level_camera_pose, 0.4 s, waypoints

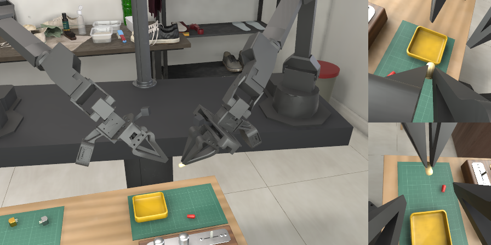R -54 414 570, 71 70 -10, 26 -39 -88, 49. L 6 426 575, -62 75 -23, -33 1 94, 6. Camera 538, 0 50 86, 100 1 0
R486603392571570490526461412049 L501607394438575477467501594006

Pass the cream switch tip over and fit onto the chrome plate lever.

R490606392571570490524462411026 L501607394438575477466501594000
